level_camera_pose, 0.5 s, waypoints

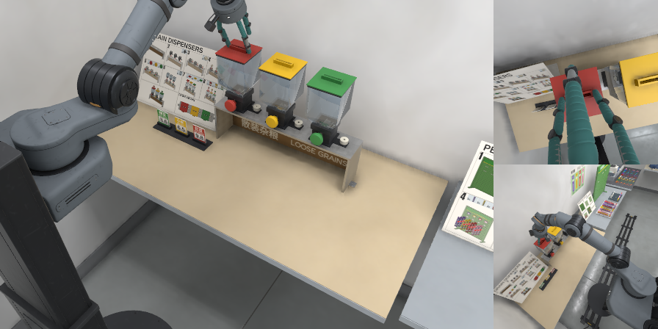R -21 756 1385, 22 91 34, 98 -20 -8, 77. Base. Camera 1164, 0 69 72, 100 1 0
R495689596522591534598480492077 B500500500

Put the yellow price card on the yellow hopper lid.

R495689596522592534598480492090
